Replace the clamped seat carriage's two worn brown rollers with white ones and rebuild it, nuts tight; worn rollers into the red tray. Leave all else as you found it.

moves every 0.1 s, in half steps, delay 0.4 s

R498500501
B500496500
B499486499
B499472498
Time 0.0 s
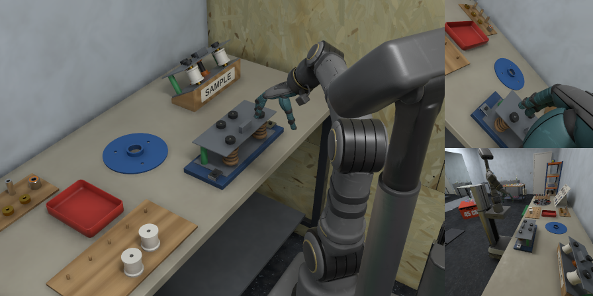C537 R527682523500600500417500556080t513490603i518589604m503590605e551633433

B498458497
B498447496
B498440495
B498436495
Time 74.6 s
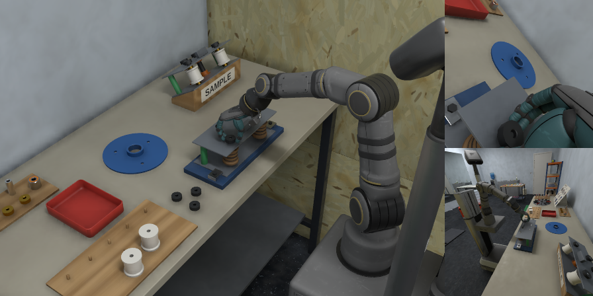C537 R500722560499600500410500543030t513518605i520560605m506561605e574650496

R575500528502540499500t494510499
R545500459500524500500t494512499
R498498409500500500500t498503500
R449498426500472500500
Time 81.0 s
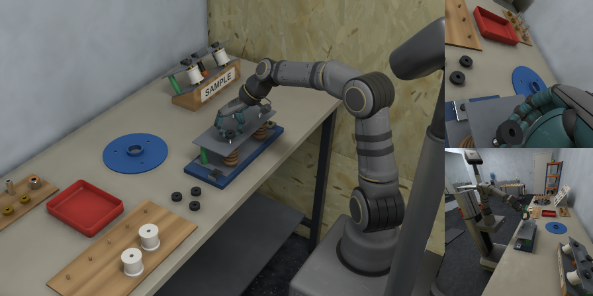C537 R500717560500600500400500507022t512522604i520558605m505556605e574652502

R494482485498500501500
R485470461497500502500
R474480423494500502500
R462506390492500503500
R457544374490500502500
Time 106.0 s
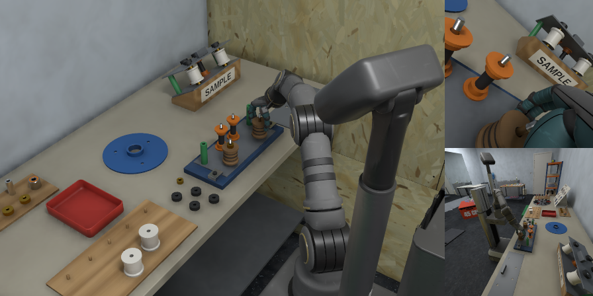C537 R522733592500600500444500583044t512510605i520569606m505565606e544667496

Rt500502500i500498500m500497499
Rt501508499i500496499m500494499
Rt501513498i499494498m500492498
Rt501511498m500493498
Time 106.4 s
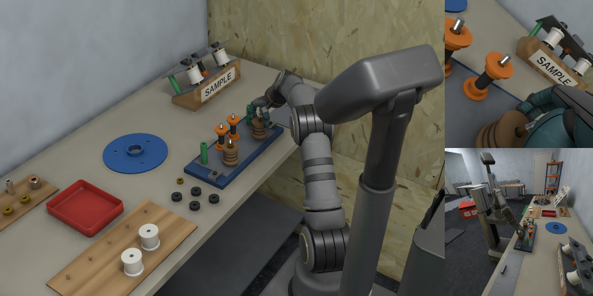C537 R522733592500600500444500583039t512512605i520564606m505563606e544667496

R500494500
R500478500
R499456498
R499430498
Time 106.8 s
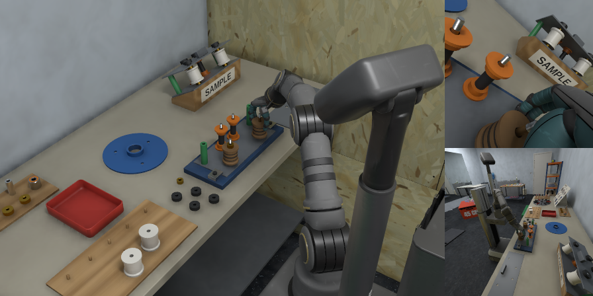C537 R522733592500600500444500583036t513513605i520563606m505562605e544667496

R499410498t500511498
R499398498
R499398498i499493499m500493498
R502424499
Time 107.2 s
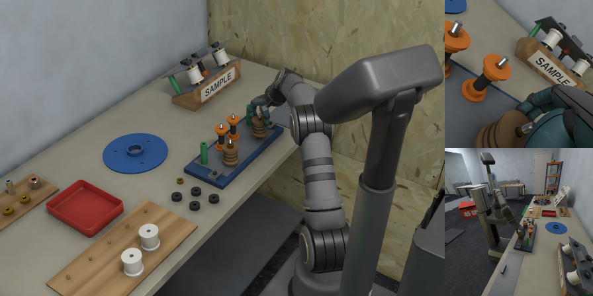C537 R522731592500600500444500583036t513513604i520562605m505562605e544666496

R502454499t500512499
hold
hold
Rt501514498
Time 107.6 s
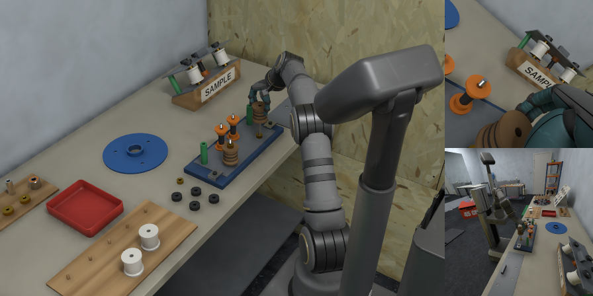C537 R522719592500600500444500583036t512514604i520562605m505562605e543665494

hold
R495496496
R477486484500498500500
R453474467502494499500
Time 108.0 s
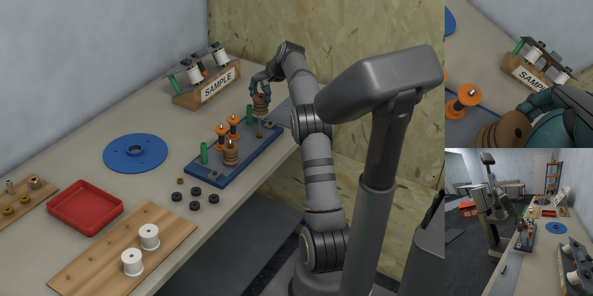C537 R523711592500600500444500583036t512513604i520562605m506561605e543664494

R420472444500492500500
R390478423500488500500
R370488408500486500500
R360496400500484500500
R356502398500482500500
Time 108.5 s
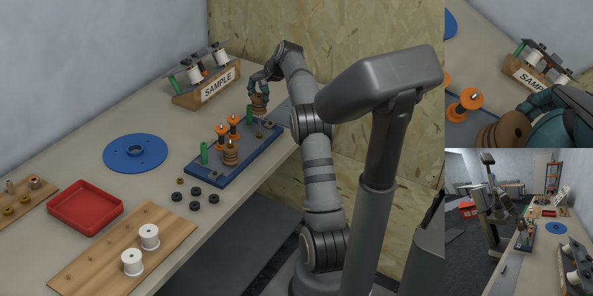C537 R520710590500600500444500583036t512513604i520562605m506561605e543663492

R356508398500482500500
R356512398500482500500
R358514397500480500500
R358516397498480501500
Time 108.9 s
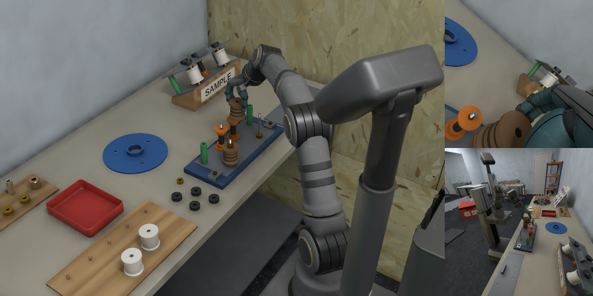C537 R502707578500600500438500579036t512513604i520562605m506561605e538657483

R359518398498478501500
R357520399498478501500
R357522399500478500500
R357522399500480500500
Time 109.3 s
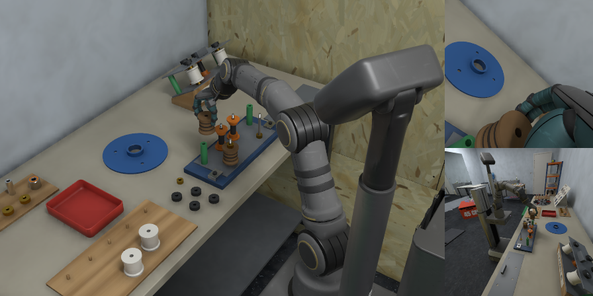C537 R480709562501600500431500572036t512513604i520562605m506561605e535654475

R359526398500480500500
R359528398500480500500
R359530398501480502500
R360532400499480503500
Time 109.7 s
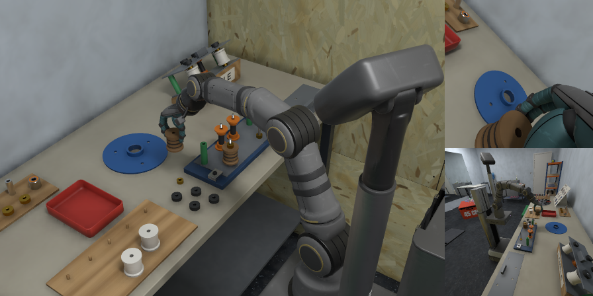C537 R458712547500600500423500564036t512513604i520562605m506561605e529655472

R360536400499482503500
R363540400498484501500
R367546403500484500500
R382552414500488500500
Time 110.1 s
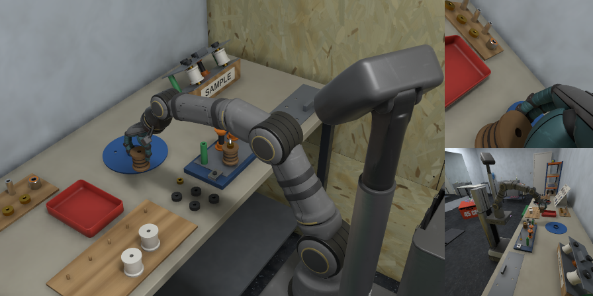C537 R437716532501600500417501556036t512513604i520562605m506561605e520658471

R403556431501490502500
R436544454i500494499m499492498
hold
hold
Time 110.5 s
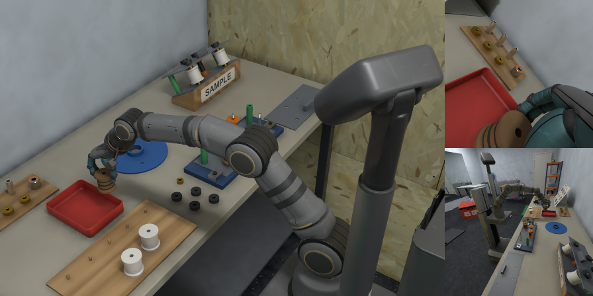C537 R415722517501600500412501548036t512513604i520562605m506561605e508666470

hold
hold
hold
hold
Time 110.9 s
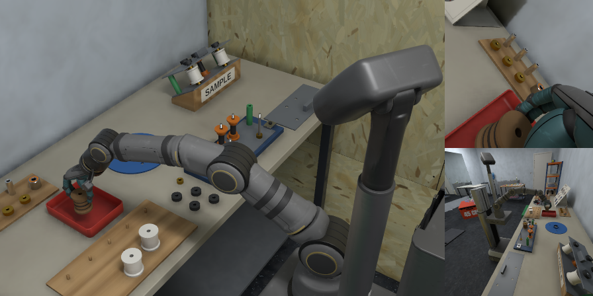C537 R403729508500600500410500544035t512513604i520562605m505561605e500675469

hold
R502496503
hold
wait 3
R505524497
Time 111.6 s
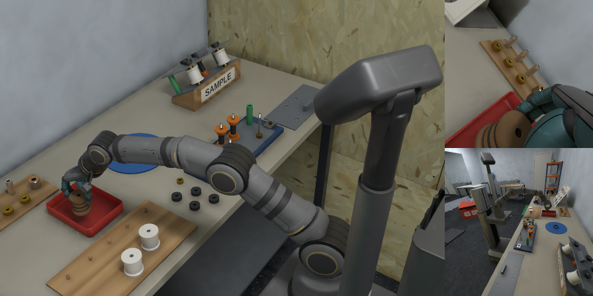C537 R402730508500600500410500544035t512513604i520562605m505561605e499675469

R507548493
R507562493
R505558497t501510498i499495499m500494498
R504540499t500503500i500498500m500498500
R503522501t500499500i500501500m500501500
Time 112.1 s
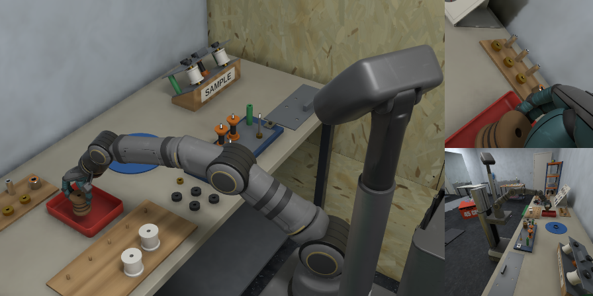C537 R403731508500600500410500544035t512513604i520562605m505561605e499675469

Rt500499500i500502500
Rt500499500i500502500m500502500
Rt500498500i500503500m500503500
Rt500495500i500506500m500508500
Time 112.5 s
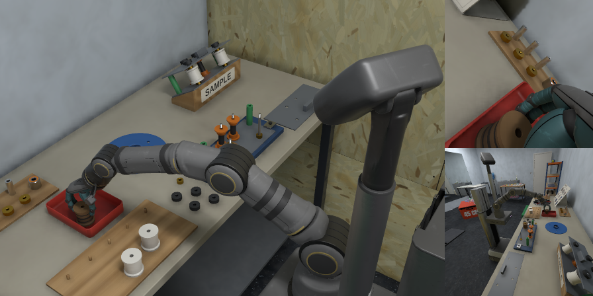C537 R403739507500600500410500544037t512512604i520562605m505561605e499675469

Rt500492500i500509500m500510500
Rt500495500
hold
Rt501500500
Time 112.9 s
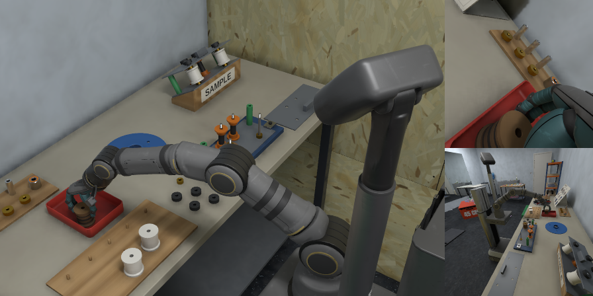C537 R403740507500600500410500544041t512511604i520565605m505564606e499676469

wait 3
R503468501500498500500
R512438496500494500500t500499500i500501500m501502500
R550426480500478500500
R594434459499460498500
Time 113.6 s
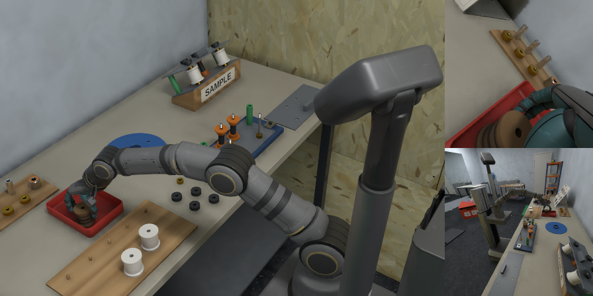C537 R403740507500600500410500544055t513505604i520573605m505573605e499676469

R634458441499442498500
R653476430500430500500
R664494425500424500500e636420493
R664504425500422500500
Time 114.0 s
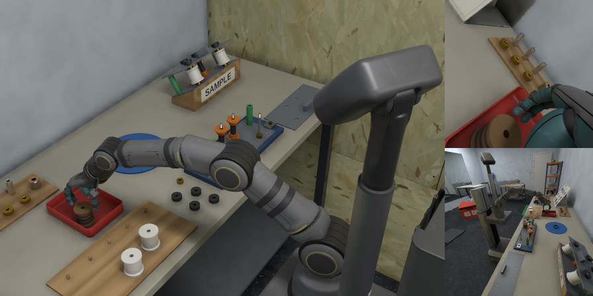C537 R405734506500600501409500541057t513505605i520574605m505574605e501672469

R649516431499432498500
R625522442499446498500
R585520461499466498500
R548512479
